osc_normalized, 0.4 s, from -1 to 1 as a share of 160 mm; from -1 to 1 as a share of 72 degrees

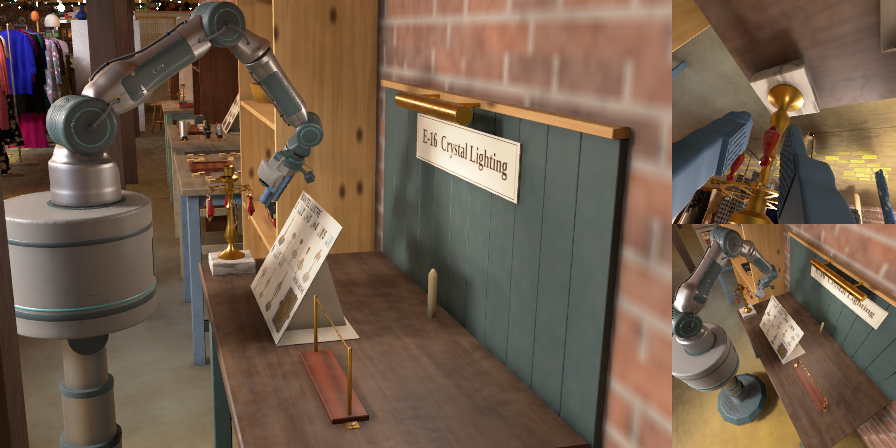R 556 208 221, -32 46 -83, -79 -61 -3, 30. Base. Camera -264 -1781 681, 45 86 -24, 89 -46 0

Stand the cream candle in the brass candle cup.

[0.269, -0.301, 0.501, -0.009, 0.000, -0.136, 0.33, 0.000, 0.000, 0.000]
